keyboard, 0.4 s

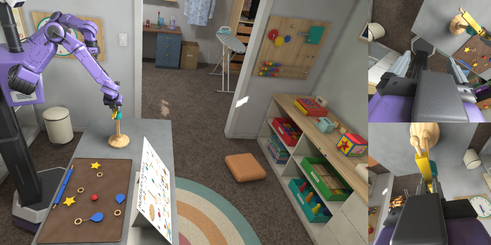R -316 707 1122, -3 86 50, -100 1 -8, 17. L -486 540 1307, 0 100 0, 47 0 -88, 94. Base. Camera 992, 7 56 83, 99 -12 0

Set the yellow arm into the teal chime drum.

R> f4 x16
